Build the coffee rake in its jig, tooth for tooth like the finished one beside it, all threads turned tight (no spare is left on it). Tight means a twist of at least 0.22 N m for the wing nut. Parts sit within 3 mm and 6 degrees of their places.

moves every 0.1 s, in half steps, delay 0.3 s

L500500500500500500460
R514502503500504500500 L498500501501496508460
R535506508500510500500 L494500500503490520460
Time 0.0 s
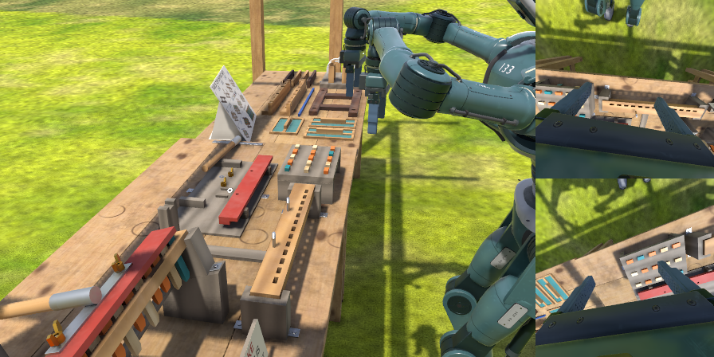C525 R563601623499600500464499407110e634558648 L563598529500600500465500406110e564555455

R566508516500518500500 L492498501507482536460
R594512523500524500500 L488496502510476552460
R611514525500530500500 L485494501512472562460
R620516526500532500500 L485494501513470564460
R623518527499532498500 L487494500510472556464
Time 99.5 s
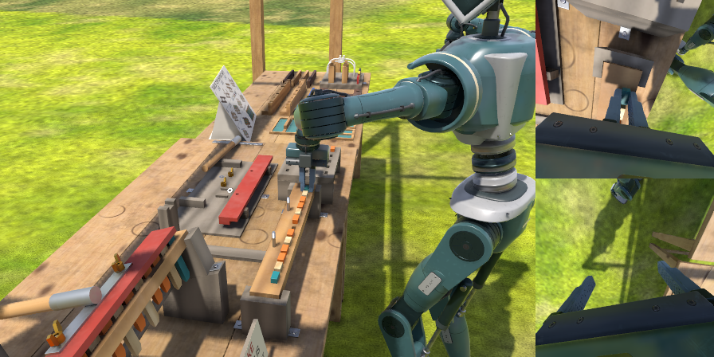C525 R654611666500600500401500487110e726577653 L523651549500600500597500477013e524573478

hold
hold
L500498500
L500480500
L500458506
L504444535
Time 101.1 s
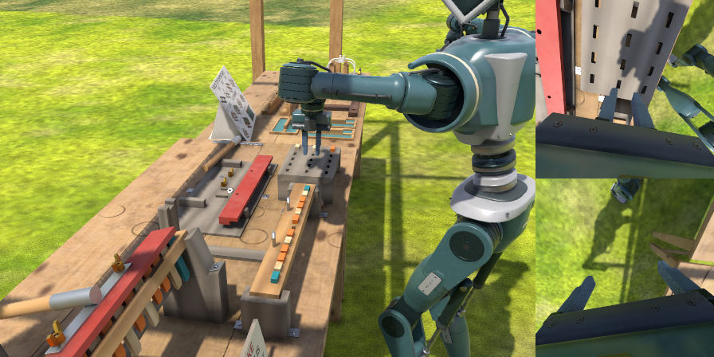C525 R654611666500600500401500487110e726577653 L530640597500600499597500477026e515566526

L518510617
L511526583
L503540544
L497532514
hold
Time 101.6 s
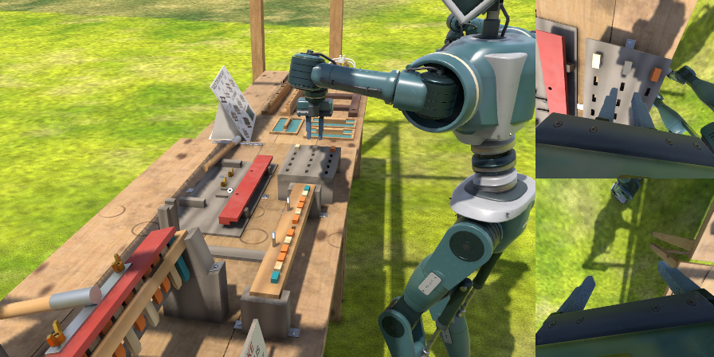C525 R655611666500600500401500487110e726577653 L535642628500600499597500477026e525570556

L498500501
hold
L500502500
L497514499502500499500
L497526499
L497530499
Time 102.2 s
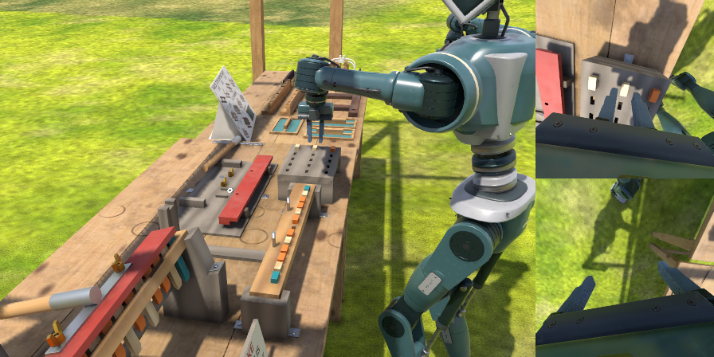C525 R654611666500600500401500487110e726577653 L535646630500600499597500477026e526572558

L500528500500500500482
L500518500
hold
L500502500
L500498500
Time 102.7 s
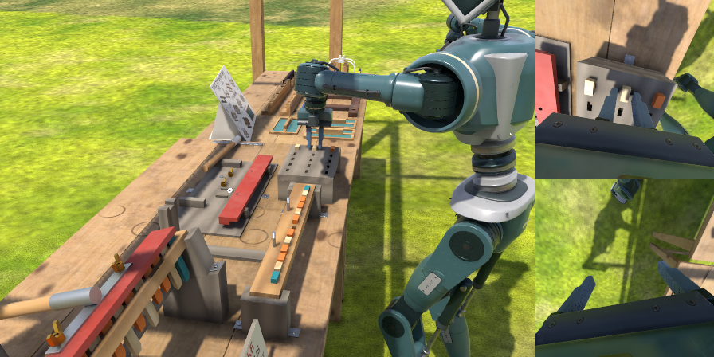C525 R654611666500600500401500487110e726577653 L535652629500600500597500477017e526576558

L500476500500500500495
L500448500
L500420500
L500404500
L500398500
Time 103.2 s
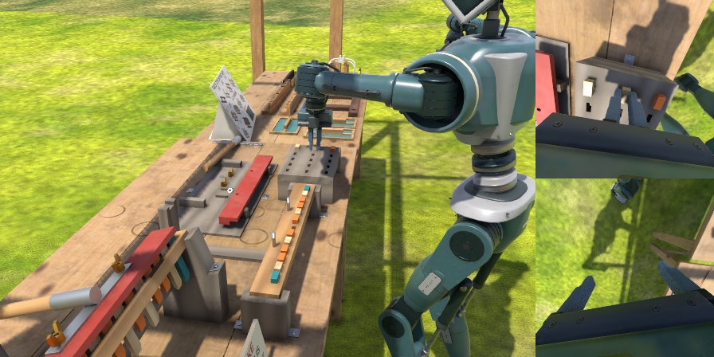C525 R654611666500600500401500487110e726577653 L535650629500600500597500477013e526573558

L499400492
L494416460
L486436422
L478464389e463472392
L475488369e464484373
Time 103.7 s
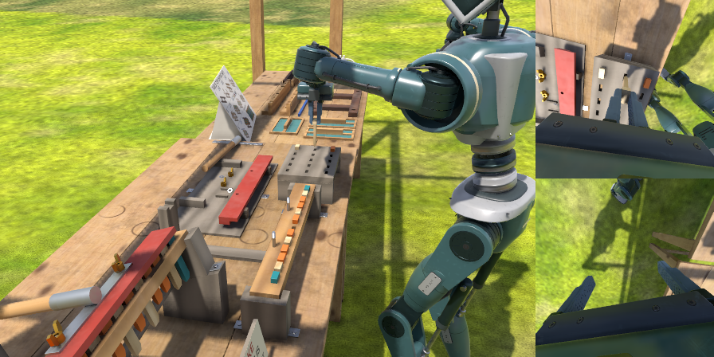C525 R655611666500600500401500487110e726577653 L534625628500600500597500477013e524561552

L475500362e472496365
L474502358
L474502358
L474502358
L474502360498500501500
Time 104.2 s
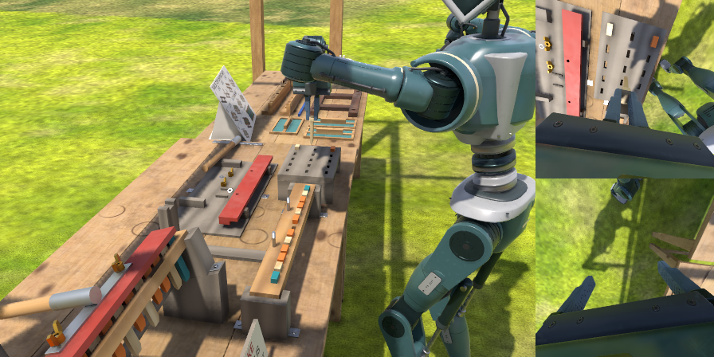C525 R654611666500600500401500487110e726577653 L529618597500600501597500478013e516558519

L474502358
L474502358
L475502356
L474502358
L474504360
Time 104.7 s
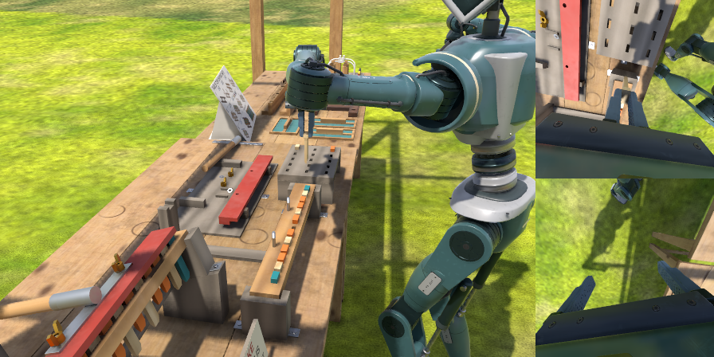C525 R654611666500600500401500487110e726577653 L522618560500600501597500478013e523566482

L474508358
L474514358e600562418
L476522360e598560436
L478530370e592538449
L483542406
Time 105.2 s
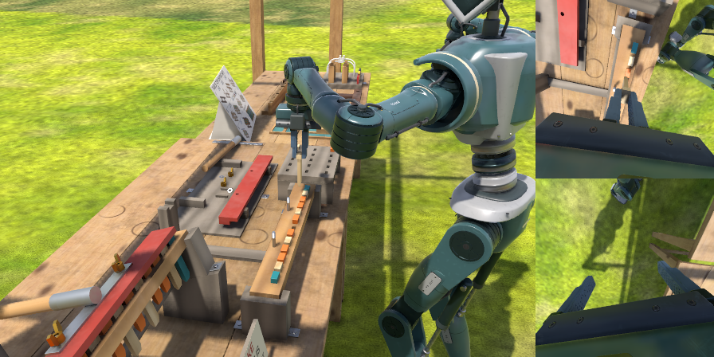C525 R654611666500600500401500487110e726577653 L515619524500600501597500477013e546580454

L489548447
L494534479
hold
L500502500
hold
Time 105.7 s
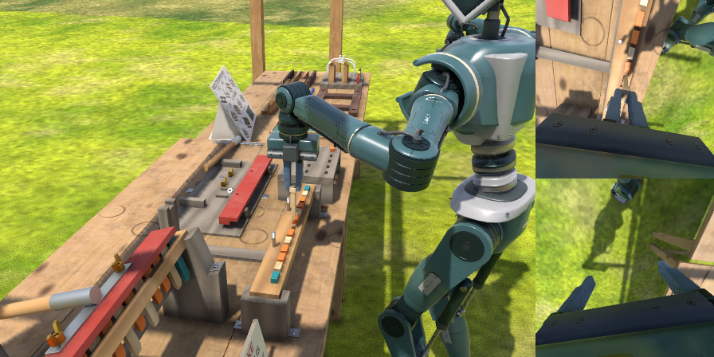C525 R654611665500600500401500487110e726577653 L511628500500600500597500477013e561586446

L500502500
L500508500
L501514502
L501520502
L500530500
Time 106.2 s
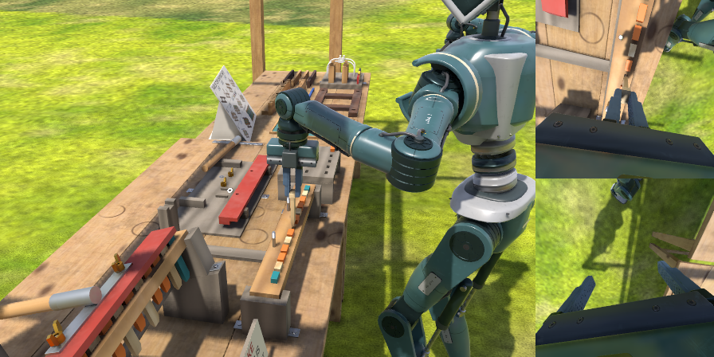C525 R654611666500600500401500487110e726577653 L511629500500600500597500477013e561586446

L500554500
L500576500e506504498
L500584500
L500574500
L500546500
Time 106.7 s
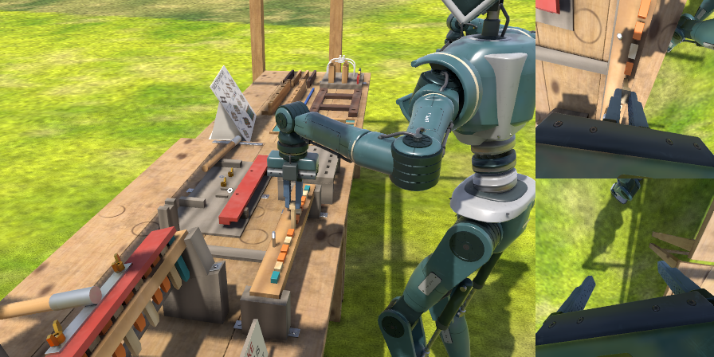C525 R655611666500600500401500487110e726577653 L511641500500600500597500477013e562585445

hold
hold
hold
L500504500500500500513
hold
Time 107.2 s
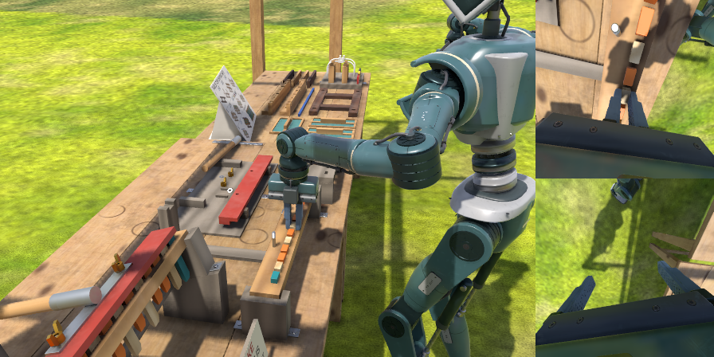C525 R655611666500600500401500487110e726577653 L512651500500600500597500477013e561585446

hold
L500500500
L500498500
L500486500
L498470505500500500540
L490452531500500500540
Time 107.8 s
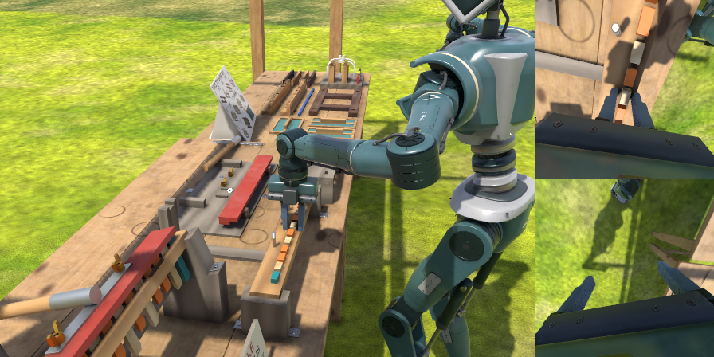C525 R655611666500600500401500487110e726577653 L511652500500600500597500477026e561585446

L479444565500500500540e440494528
L466456598500500500539
L459476620
L457490631
L457498633
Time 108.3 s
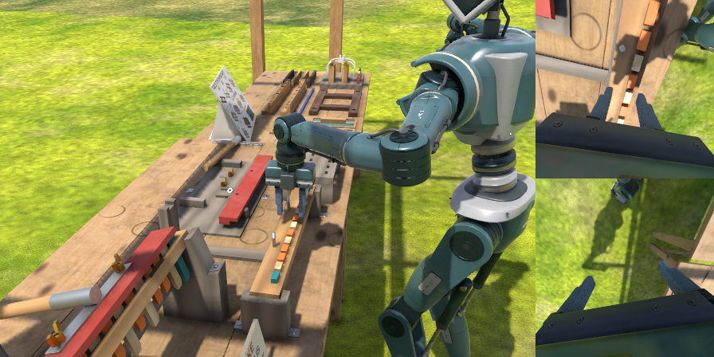C525 R655611665500600500401500487110e726577653 L508641509500600500597500477051e550582451

L459510632
L457520631e419466621
L457526631e432470629
L457526631
L458526628
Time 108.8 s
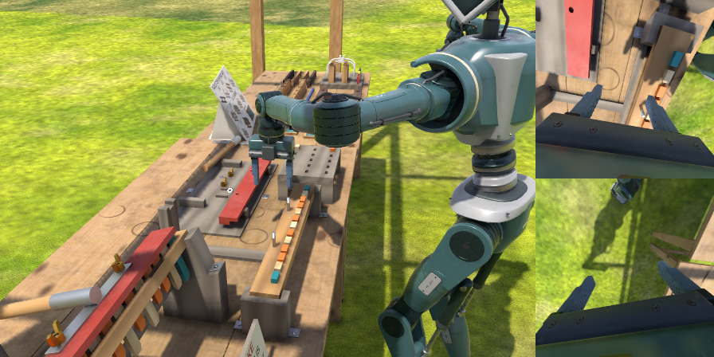C525 R654611666500600500401500487110e726577653 L497641543500600499597499477076e524571479

L458528628
L457532627
L459534620
L471544583
L484550542
